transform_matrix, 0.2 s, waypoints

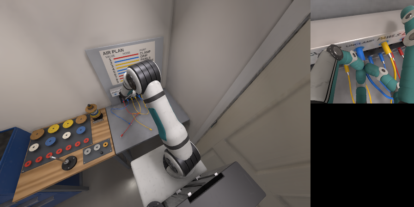R 752 15 202, 69 -35 -64, -72 -47 -52, 5, tips 0 -9 131, 93 -30 143, 8 8 133, -8 7 132, -94 -31 143. Base. Camera 13 153 880, 57 -29 -77, -45 -89 0
matrix: 0.120 -0.716 0.687 0.752 -0.812 -0.469 -0.347 0.015 0.571 -0.516 -0.638 0.202; gripper: 0.005; thumb: 0.000 -0.009 0.131; index: 0.093 -0.030 0.143; middle: 0.008 0.008 0.133; ring: -0.008 0.007 0.132; little: -0.094 -0.031 0.143
base: 0.000 0.000 0.000

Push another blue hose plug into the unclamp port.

matrix: 0.120 -0.717 0.686 0.751 -0.812 -0.469 -0.348 0.015 0.571 -0.515 -0.639 0.201; gripper: 0.002; thumb: 0.000 -0.008 0.133; index: 0.113 -0.036 0.129; middle: 0.004 0.006 0.133; ring: -0.005 0.006 0.133; little: -0.113 -0.036 0.129
